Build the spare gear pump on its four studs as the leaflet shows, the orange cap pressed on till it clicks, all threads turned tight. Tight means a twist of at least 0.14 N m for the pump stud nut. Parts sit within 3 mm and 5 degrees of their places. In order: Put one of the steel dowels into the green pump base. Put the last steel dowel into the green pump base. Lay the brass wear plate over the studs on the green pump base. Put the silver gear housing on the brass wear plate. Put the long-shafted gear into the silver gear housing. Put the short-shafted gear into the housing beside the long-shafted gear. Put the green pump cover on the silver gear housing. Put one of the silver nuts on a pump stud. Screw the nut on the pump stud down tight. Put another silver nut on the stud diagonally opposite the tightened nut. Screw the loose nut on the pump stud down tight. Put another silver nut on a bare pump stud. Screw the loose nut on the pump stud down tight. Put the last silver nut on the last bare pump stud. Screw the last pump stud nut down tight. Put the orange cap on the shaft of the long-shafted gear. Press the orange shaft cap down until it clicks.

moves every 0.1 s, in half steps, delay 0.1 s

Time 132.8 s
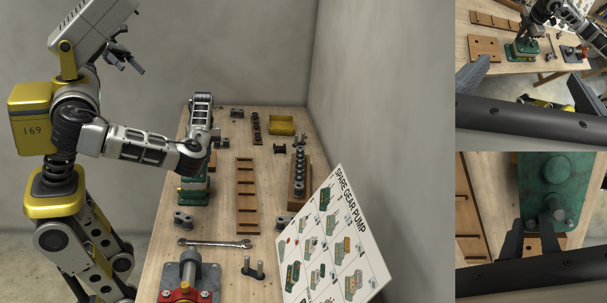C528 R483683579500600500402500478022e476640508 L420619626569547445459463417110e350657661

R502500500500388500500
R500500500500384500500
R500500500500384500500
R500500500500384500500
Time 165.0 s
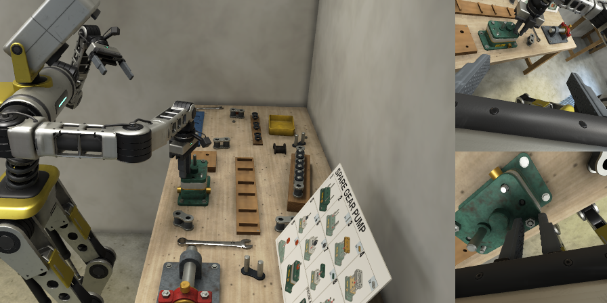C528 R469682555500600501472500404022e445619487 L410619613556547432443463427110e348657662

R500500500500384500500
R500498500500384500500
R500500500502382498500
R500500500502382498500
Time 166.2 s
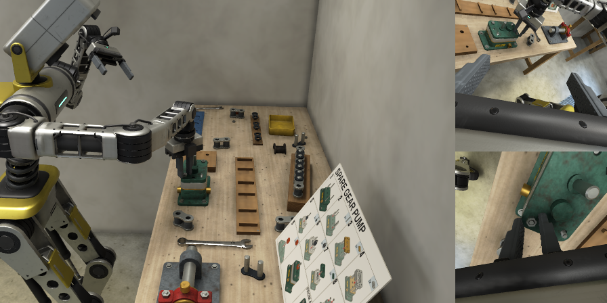C528 R469682555500600500572500569022e445620487 L410619613556547432443463427110e348657662

R500500500500384500500
R500500500502384500500
R500500500502384500500
R500500500500392500500
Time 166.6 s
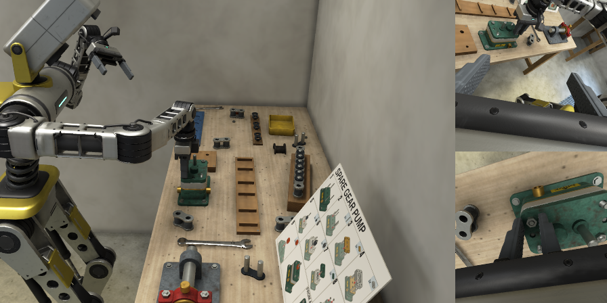C528 R469682555499600500493500600022e445620488 L410619613556547432443463427110e348657662

R500500500500432498500
R500500500500474500478
R500500500500496500500
R502500498500510500500e500490500
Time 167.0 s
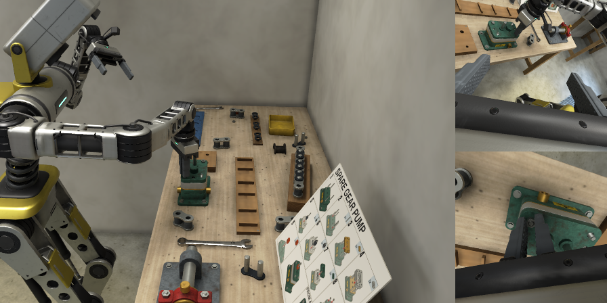C528 R469682555499600500453500588012e445620488 L410619613556547432443463427110e348657662

R502500498500550500500e500490498
R502500498498592500500
R502500498498614500500
R502500498500618500500
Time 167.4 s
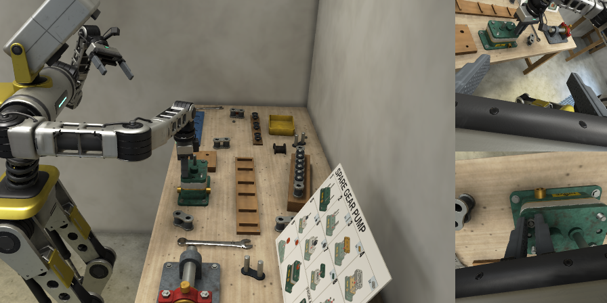C528 R469682555499600500497500600012e445619488 L410619614556547432443463427110e348657662

R502500498500618500500
R502500498498618500500
R500500498498618500500
R500500496498618500500
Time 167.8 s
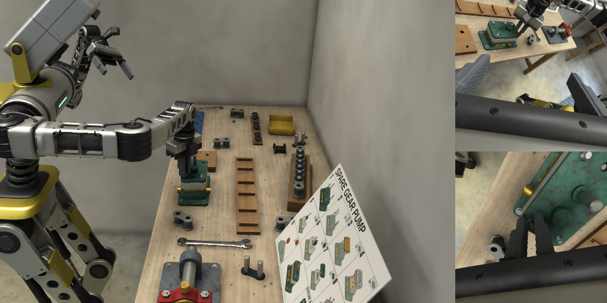C528 R469682555500600501575500566012e445619488 L410619613556547432443463427110e348657662

R500500496498618502500
R500500496498618502500
R500500496498618500500
R500500496498618502500
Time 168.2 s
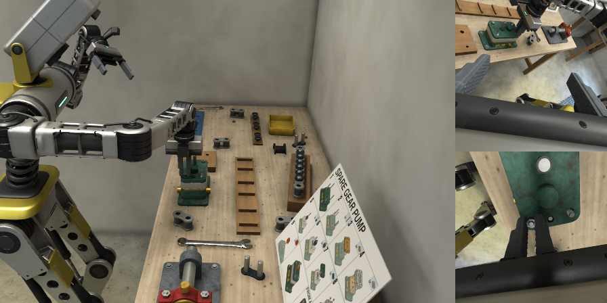C528 R469682556500600501599500485012e445619488 L410619614556547432443463427110e348657662

R500500496498618502500
R498500496498618502500
R498500496498618502500
R498500498498618502500
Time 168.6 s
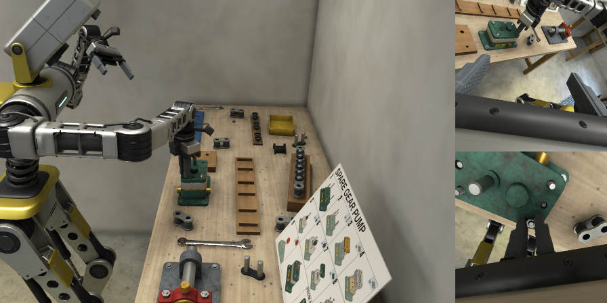C528 R470682555500600501552501415012e445619488 L410619614556547432443463427110e348657662

R498500498498618502500
R498500498498618502500
R498500498498616502500
R498500498498616502500
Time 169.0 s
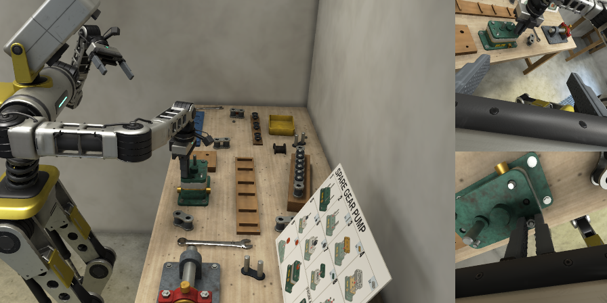C528 R470682555500600501468501405012e445619488 L410619613556547432443463427110e348657662

R498500498498616502500
R498500500500616502500
R498500500500616502500
R498500500500608502500
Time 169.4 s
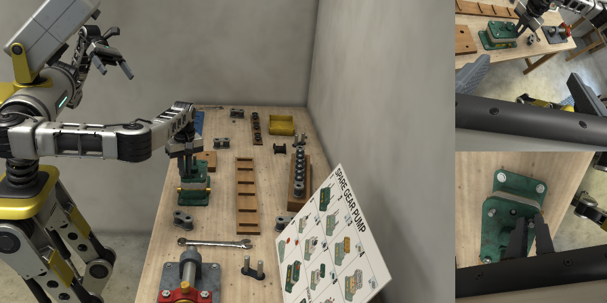C528 R469682555500600501407500464012e445619487 L410619613556547432443463427110e348657662

R500500500500568502500
R500500500500526502500
hold
hold
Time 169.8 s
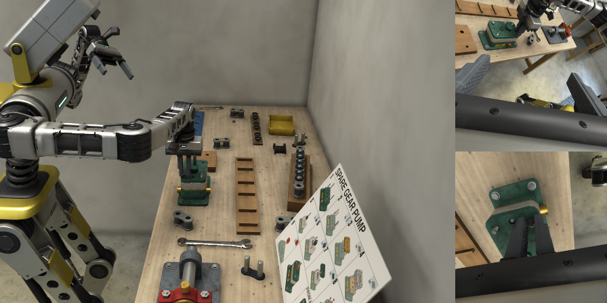C528 R469682555500600500400500505012e445619487 L410619613556547432443463427110e348657662

R500500500500500500510
R500500500500492500500
R500500500500450502500
R500500500500408500500
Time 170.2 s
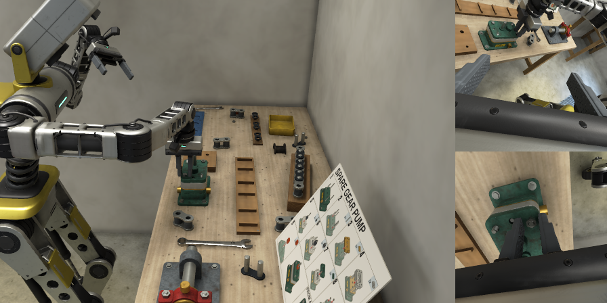C528 R469682555500600500400500498022e445619487 L410619613556547432443463427110e348657662

R500500500500388500500
R500500500500384500500
R500500500500384500500
R498500500502384500500
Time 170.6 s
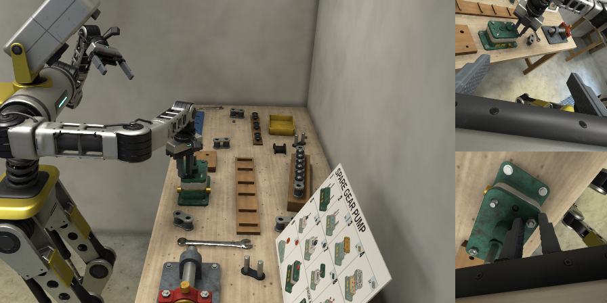C528 R469682555500600500434500425022e445619488 L410619613556547432443463427110e348657662

R498500500502384500500
R500500500500384498500
R502500500500382498500
R500500500500382500500
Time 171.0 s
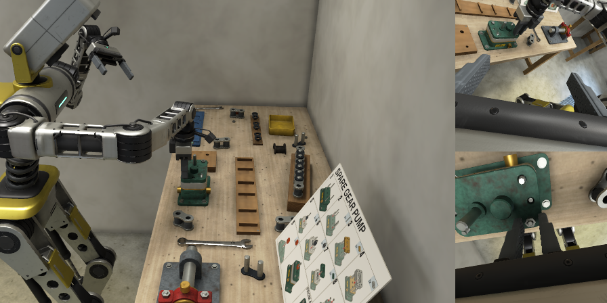C528 R469682555500600500515500401022e445620488 L410619613556547432443463427110e348657662

R500500500500384500500
R500500500502384500500
R500500500502384500500
R500500500500384500500
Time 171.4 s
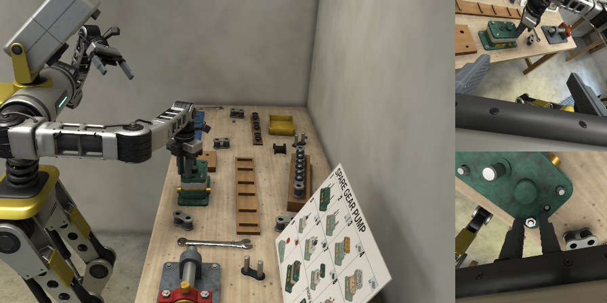C528 R469682555500600500586501448022e445620488 L410619613556547432443463427110e348657662

R500500500500384500500
R500500500500384500500e500490500
R500500500502384500500
R500500500502384500500
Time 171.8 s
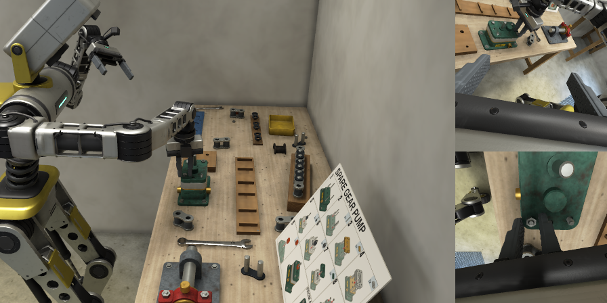C528 R469682555499600500595501532022e445619488 L410619613556547432443463427110e348657662

R500500500502384500500
R500500500500384498500
R500500500500384498500
R502500500500384500500
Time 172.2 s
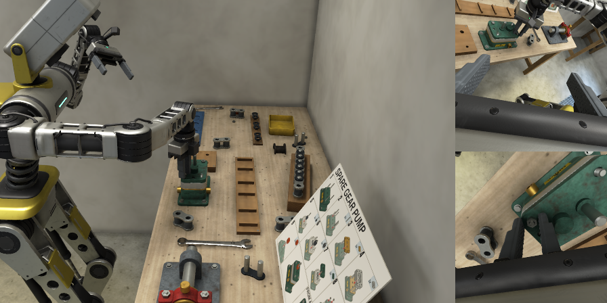C528 R469682555500600500536500593022e445619488 L410619613556547432443463427110e349657662

R502500500500384500500
R500500500502390500500
R498500500500430500500
R500500500500476500478
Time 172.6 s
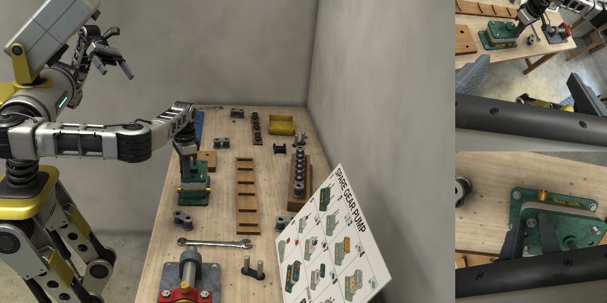C528 R469682555500600501458499591022e445619488 L410619613556547432443463427110e349657662

hold
R500500498500510500500
R500500498500550500500
R500500498498592500500
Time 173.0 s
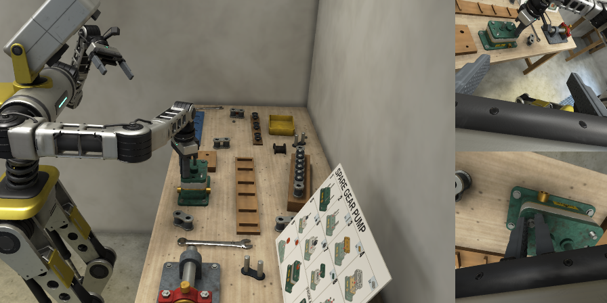C528 R469682555500600501460499592012e445619488 L410619613556547432443463427110e349657662

R500500498498612500500
R500500498500616502500
R500500498500616502500
R500500498498616502500
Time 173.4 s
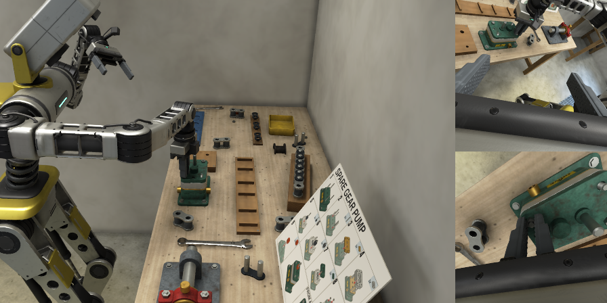C528 R469682555500600501540499592012e445620488 L410619614556547432443463427110e349657662

R500500498498616500500
R500500498498618500500
R500500496498618502500
R500500496498616502500
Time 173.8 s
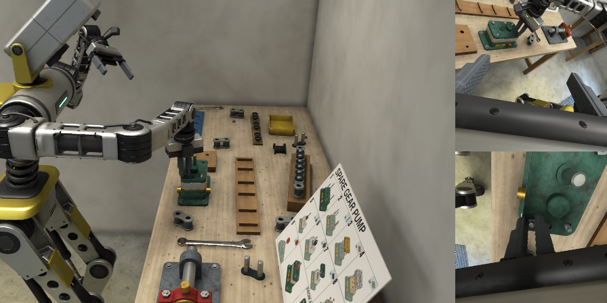C528 R469682555500600501596500528012e445620488 L410619613556547432443463427110e349657662

R500500496498616502500
R500500496498616502500e500490500
R500500496498616502500
R498500498498616502500
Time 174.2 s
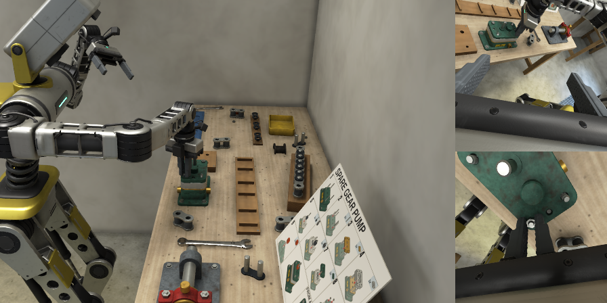C528 R469682555500600501583501445012e445619488 L410619614556547432443463427110e349657662

R498500498498616502500
R498500498498616502500
R498500498498616502500
R498500498498616502500
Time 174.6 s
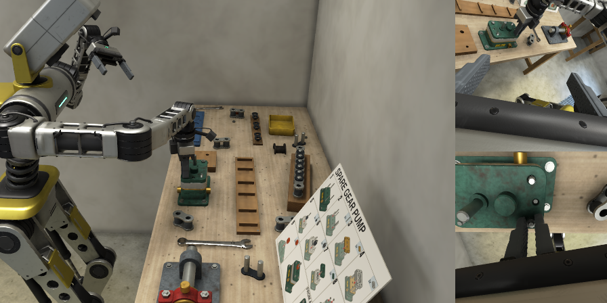C528 R470682555500600501511501401012e445619488 L410619613556547432443463427110e349657662

R498500498498616502500
R498500498498616502500
R498500498498616502500
R498500498498616502500
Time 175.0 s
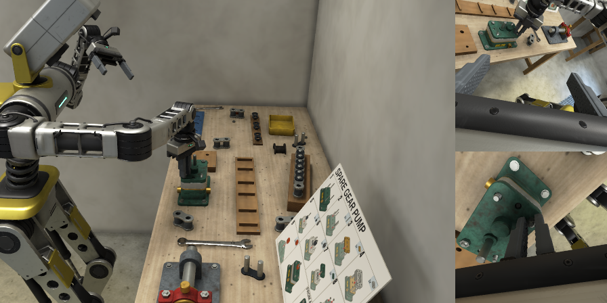C528 R470682555500600501431500428012e445619488 L410619613556547432443463427110e348657662

R498500500498616502500
R498500500500608502500
R500500500500568500500
hold
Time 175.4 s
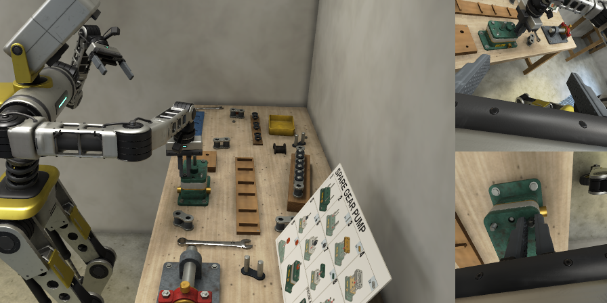C528 R469682555500600501400500499012e445619488 L410619613556547432443463427110e348657662

R500500500500504500500
hold
hold
R500500500500500500510
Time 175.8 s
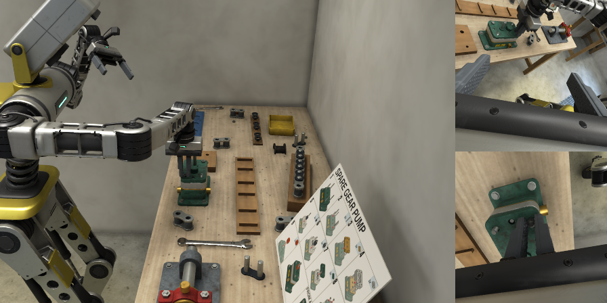C528 R469682555500600501400500504012e445619488 L410619613556547432443463427110e348657662

R500500500500492500500
R500500500500452500500
R500500500500408500500
R500500500500388500500
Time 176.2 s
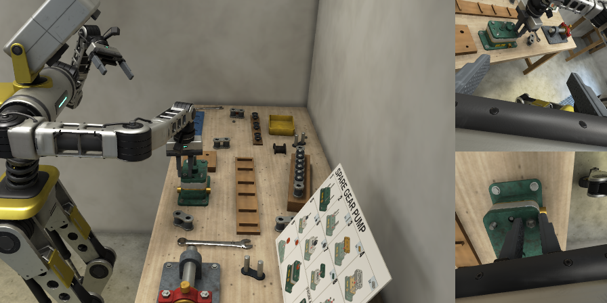C528 R469682555500600501402500479022e445619488 L410619613556547432443463427110e348657662

R500500500500384500500
R500500500500384500500
R500500500502384500500
R500500500502384500500
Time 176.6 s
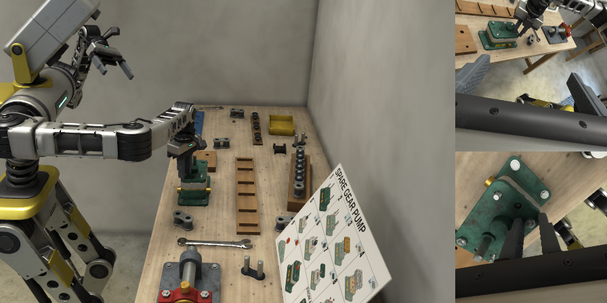C528 R469682555499600500452500412022e445619488 L410619613556547432443463427110e348657662

R500500500500384498500
R500500500500384498500
R500500500500384500500
R500500500502384500500
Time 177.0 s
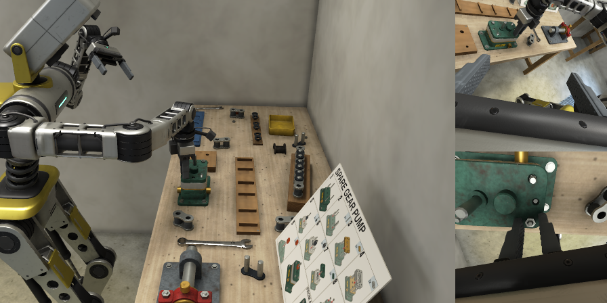C528 R469682555500600500536500407022e445619488 L410619613556547432443463427110e348657662

R500500500502382500500
R500500500500382500500
R500500500500384500500
R500500500500384500500
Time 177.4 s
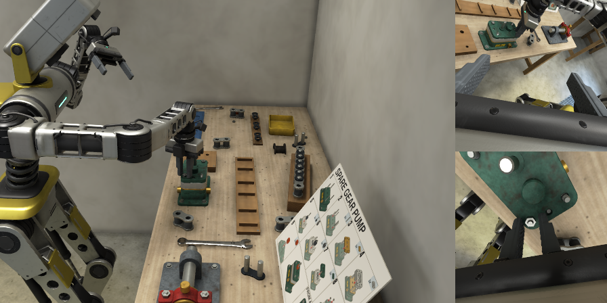C528 R469682555500600500595500469022e445620488 L410619613556547432443463427110e348657662

R500500500502384500500
R500500500502384500500
R500500500500384500500
R500500500500384498500
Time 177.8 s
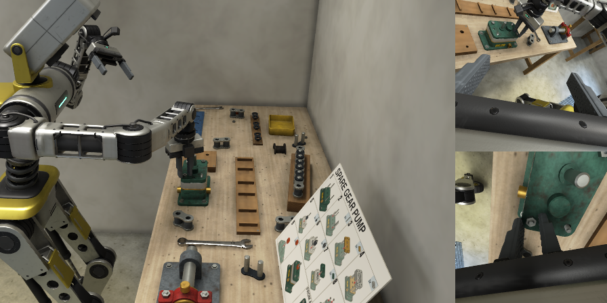C528 R469682555499600500585500552022e445620488 L410619613556547432443463427110e348657662

R500500500500384500500
R500500500500384500500
R500500500502384500500
R500500500502384500500
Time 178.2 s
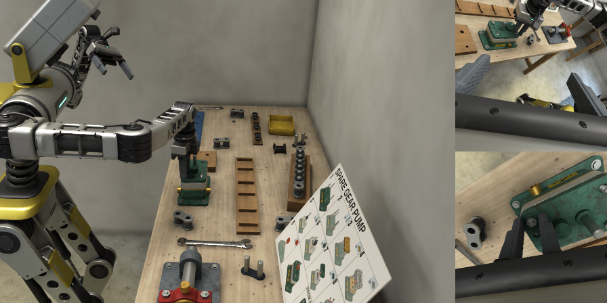C528 R469682555500600500515500599022e445620488 L410619613556547432443463427110e348657662

R500500500500392500500
R500500500500432500500
R500500500500474500478
hold
